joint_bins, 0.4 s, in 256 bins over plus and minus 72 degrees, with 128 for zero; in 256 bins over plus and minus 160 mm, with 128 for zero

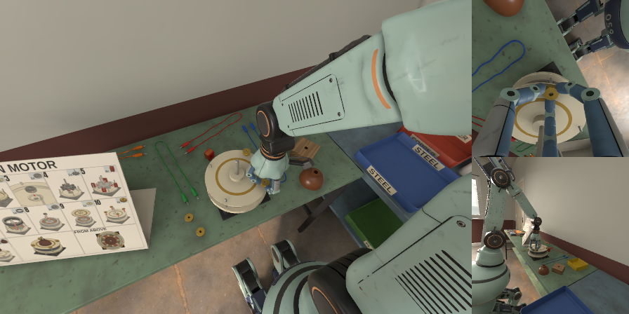R joints 3 -9 139 1 39 -120, 260 -14 104, 0 0 -100, -44 90 0, 19, tips 0 -17 146, 16 9 146, -15 8 145. Torso joints 163. Base. Head -25 55. Camera 46 179 623, 52 -24 -82, -42 -91 0

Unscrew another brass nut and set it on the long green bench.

128 128 128 128 128 53 7 128 128 128 129 128 129 128 129 129 128 128 128 128 128 128
